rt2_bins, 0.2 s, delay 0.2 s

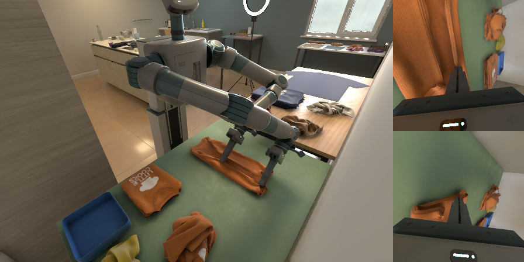R 605 -44 31, 0 -75 -67, 0 -67 75, 2. L 386 -46 32, 0 -74 -67, 0 -67 74, 3. Base. Camera 782 -616 699, -59 57 -57, 72 70 -4

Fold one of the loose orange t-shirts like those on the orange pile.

0 128 128 128 128 128 128 254 128 128 127 128 128 128 255 128 128 128
